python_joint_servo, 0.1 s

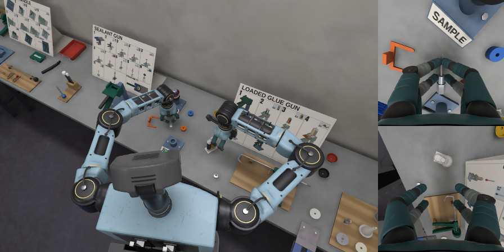R joints 91 50 -91 114 91 -89 94, 430 -165 165, 0 0 -100, 87 -50 0, 52, tips 19 -34 131, 19 34 131, -19 34 131, -19 -34 131. L joints 87 12 -114 52 -80 68 -35, 599 118 35, 5 2 -100, 28 -96 -1, 0, tips 19 7 129, 19 -6 129, -19 -12 131, -19 14 131. Torso joints 656. Base. Camera -108 -141 1180, 50 11 -86, 15 -99 -5
right.servo_j([1.597, 0.868, -1.591, 1.991, 1.583, -1.561, 1.641])
right.gripper.move(0.052)
right.move_thumb(0.019, -0.034, 0.131)
right.move_index(0.019, 0.034, 0.131)
right.move_middle(-0.019, 0.034, 0.131)
right.move_ring(-0.019, -0.034, 0.131)
left.servo_j([1.519, 0.215, -1.982, 0.910, -1.397, 1.180, -0.608])
left.gripper.move(0.000)
left.move_thumb(0.019, 0.007, 0.129)
left.move_index(0.019, -0.006, 0.129)
left.move_middle(-0.019, -0.012, 0.131)
left.move_ring(-0.019, 0.014, 0.131)
torso.move(0.656)
base.move(0.000, 0.000, 0.000)

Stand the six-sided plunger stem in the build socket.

left.servo_j([1.530, 0.226, -1.984, 0.939, -1.404, 1.175, -0.607])
left.move_thumb(0.019, 0.004, 0.128)
left.move_index(0.019, -0.001, 0.127)
left.move_middle(-0.019, -0.001, 0.127)
left.move_ring(-0.019, 0.004, 0.127)
